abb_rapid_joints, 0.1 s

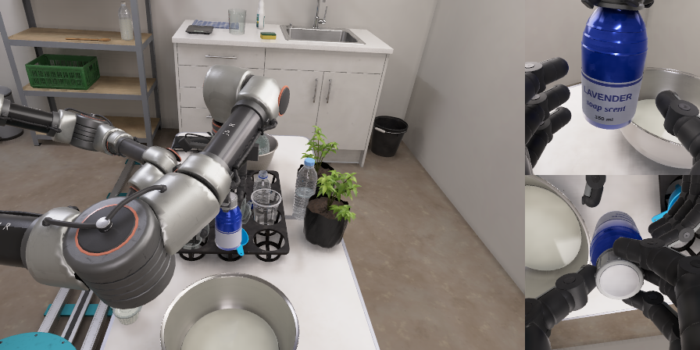R joints 97 50 -80 83 -87 107 161, 573 -324 290, 0 0 -100, 61 80 0, 29, tips 0 -19 143, 23 10 144, 0 28 147, -23 13 144. L joints 63 4 -77 81 -145 6 -64, 563 -287 208, 36 -93 0, -93 -36 0, 70, tips 0 45 146, 23 -43 147, 0 -43 147, -23 -43 147. Torso joints 570. Base. Camera 281 -874 741, 48 70 -53, 85 -53 6
T_ROB_R: MoveAbsJ [97.5,50.3,-79.5,83.2,-87.0,106.7,161.1], vmax, fine, tool0;
T_ROB_R: g_MoveTo 29.3;
T_ROB_R: Set_thumb [0.0,-19.0,143.3];
T_ROB_R: Set_index [23.0,9.7,143.5];
T_ROB_R: Set_middle [0.0,28.1,147.4];
T_ROB_R: Set_ring [-23.0,13.0,144.2];
T_ROB_L: MoveAbsJ [62.6,4.1,-76.9,80.6,-144.8,6.1,-64.0], vmax, fine, tool0;
T_ROB_L: g_MoveTo 70.3;
T_ROB_L: Set_thumb [0.0,45.4,145.6];
T_ROB_L: Set_index [23.0,-42.6,146.8];
T_ROB_L: Set_middle [0.0,-42.6,146.8];
T_ROB_L: Set_ring [-23.0,-42.6,146.8];
Set_torso [569.6];
Set_base [0.0,0.0,0.0];

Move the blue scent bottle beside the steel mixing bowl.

T_ROB_R: MoveAbsJ [97.4,50.3,-79.5,83.3,-87.0,106.6,161.2], vmax, fine, tool0;
T_ROB_R: g_MoveTo 14.5;
T_ROB_R: Set_thumb [0.0,10.1,128.3];
T_ROB_R: Set_index [23.0,2.3,140.0];
T_ROB_R: Set_middle [0.0,-4.9,135.3];
T_ROB_R: Set_ring [-23.0,0.9,139.2];
T_ROB_L: MoveAbsJ [64.4,1.0,-78.1,75.4,-142.9,4.1,-64.7], vmax, fine, tool0;
T_ROB_L: g_MoveTo 67.6;
T_ROB_L: Set_thumb [0.0,43.4,145.6];
T_ROB_L: Set_index [23.0,-41.4,146.8];
T_ROB_L: Set_middle [0.0,-41.4,146.8];
T_ROB_L: Set_ring [-23.0,-41.3,146.8];
Set_base [-0.1,-0.1,0.0];
